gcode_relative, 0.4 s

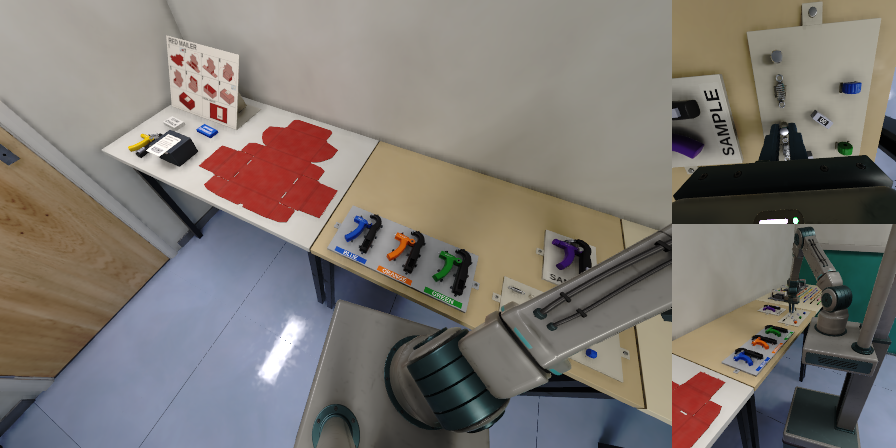R 355 -410 853, 0 0 -100, -98 18 0, 12. Base. Camera -9 170 1562, 53 16 -84, 29 -96 0

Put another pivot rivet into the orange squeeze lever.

G91 G1 X7.0 Y37.6 Z43.8 A0.0 B0.0 C0.0 S0.1
